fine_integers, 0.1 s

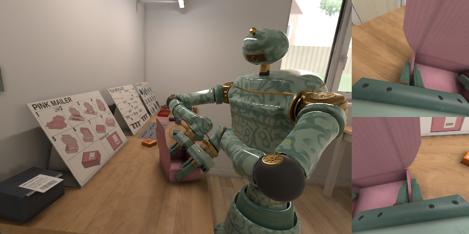R 498 -84 22, 79 2 -62, 2 -100 -1, 10. L 494 81 30, 79 0 -61, 1 -100 2, 6. Base. Camera 684 625 377, -29 -93 -24, -96 29 5
49772,-8403,2233,-28087,-236,-13689,1005,49392,8149,2973,28068,330,13770,615,0,0,0

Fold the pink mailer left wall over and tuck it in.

49826,-8418,1623,-27963,-307,-13915,991,49635,8285,2209,28073,450,13799,572,1,-5,1
